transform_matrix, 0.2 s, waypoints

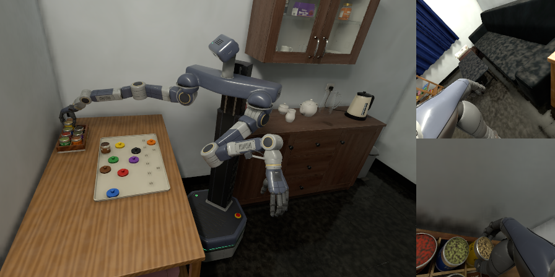R 419 -855 78, 5 -14 -99, 35 -93 15, 44, tips 15 16 125, 24 74 125, 6 75 125, -10 42 56, -22 42 51. L 422 415 145, 0 -1 -100, -77 -64 0, 96, tips 15 12 123, 21 -106 124, 4 -106 125, -13 -107 122, -28 -104 102. Base. Camera 1164 498 817, -77 -39 -50, -50 86 9
right matrix: 0.936 0.347 0.054 0.419 0.351 -0.926 -0.136 -0.855 0.003 0.147 -0.989 0.078; gripper: 0.044; thumb: 0.015 0.016 0.125; index: 0.024 0.074 0.125; middle: 0.006 0.075 0.125; ring: -0.010 0.042 0.056; little: -0.022 0.042 0.051
left matrix: 0.643 -0.766 -0.002 0.422 -0.766 -0.643 -0.005 0.415 0.003 0.005 -1.000 0.145; gripper: 0.096; thumb: 0.015 0.012 0.123; index: 0.021 -0.106 0.124; middle: 0.004 -0.106 0.125; ring: -0.013 -0.107 0.122; little: -0.028 -0.104 0.102
base: 0.000 0.000 0.000

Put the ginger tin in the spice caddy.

right matrix: 0.936 0.347 0.055 0.418 0.351 -0.926 -0.138 -0.854 0.003 0.148 -0.989 0.067; gripper: 0.029; thumb: 0.016 0.034 0.121; index: 0.023 0.066 0.124; middle: 0.006 0.067 0.123
left matrix: 0.643 -0.766 -0.001 0.421 -0.766 -0.643 -0.006 0.415 0.004 0.005 -1.000 0.146
